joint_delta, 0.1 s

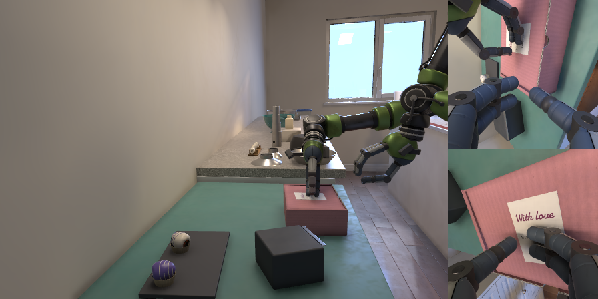R joints -9 17 66 71 -76 88, 569 22 92, 4 50 -87, -6 -86 -50, 11, tips 0 -16 145, 12 12 145, -12 13 146. L joints -38 -14 117 -8 -94 41, 439 55 151, 78 5 -62, -62 -5 -79, 12, tips 0 15 145, 12 -14 146, -12 -14 147. Torso joints 786. Base. Camera 608 979 394, 22 -96 -18, -98 -21 -4

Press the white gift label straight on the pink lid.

R500497520496495516502t500500501i500502501m500502501 L500500500500500500501t500501501i500500500m500499500
